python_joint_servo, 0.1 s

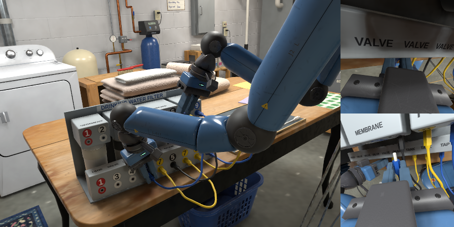R joints -36 15 108 -3 -99 59, 501 73 207, 37 21 -90, -35 -87 -34, 14. L joints 8 18 76 18 -98 -28, 534 214 40, -2 -31 -95, -36 -88 30, 14. Torso joints 698. Base. Camera 45 728 485, 58 -75 -33, -80 -60 -5
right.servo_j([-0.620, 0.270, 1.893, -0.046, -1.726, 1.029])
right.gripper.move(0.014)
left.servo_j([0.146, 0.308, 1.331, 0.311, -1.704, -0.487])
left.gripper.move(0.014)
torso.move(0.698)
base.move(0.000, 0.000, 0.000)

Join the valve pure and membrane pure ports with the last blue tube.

right.servo_j([-0.618, 0.271, 1.890, -0.044, -1.724, 1.028])
right.gripper.move(0.000)
left.servo_j([0.142, 0.317, 1.318, 0.313, -1.689, -0.485])
left.gripper.move(0.000)
